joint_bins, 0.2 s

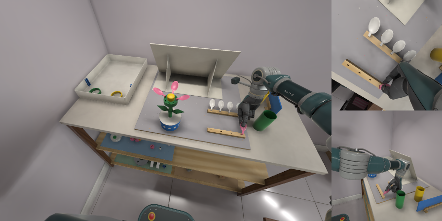R joints 83 40 -96 61 -83 94 -159, 535 -260 54, -81 0 -58, 58 1 -81, 0, tips 15 37 124, 17 52 126, 6 44 66, -10 41 58, -21 41 53. Torso joints 660. Base. Camera 129 12 576, 62 13 -78, 21 -98 0

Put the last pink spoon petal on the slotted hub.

134 131 132 135 133 135 146 0 128 128 128 128 128 128 128 128 127 128 128 127 128 128 127 128 128 128 128
